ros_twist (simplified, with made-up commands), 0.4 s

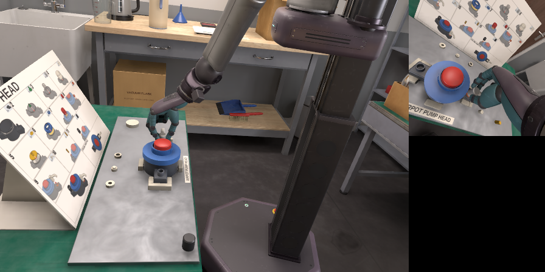R 411 249 75, 0 0 -100, 98 22 0, 15, tips 15 31 125, 24 61 126, 6 62 126, -10 40 65, -21 39 59. Camera 199 975 512, 11 -87 -49, -97 -19 12

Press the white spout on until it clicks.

twist: {linear: {x: 0.000, y: 0.000, z: 0.010}, angular: {x: 0.00, y: 0.00, z: 0.00}}
gripper: {position: 0.000}
thumb: {thumb_x: 0.000, thumb_y: 0.006, thumb_z: -0.003}
index: {index_x: 0.000, index_y: -0.005, index_z: -0.002}
middle: {middle_x: 0.000, middle_y: -0.002, middle_z: -0.003}
ring: {ring_x: 0.000, ring_y: 0.000, ring_z: -0.006}
little: {little_x: 0.002, little_y: 0.001, little_z: -0.008}
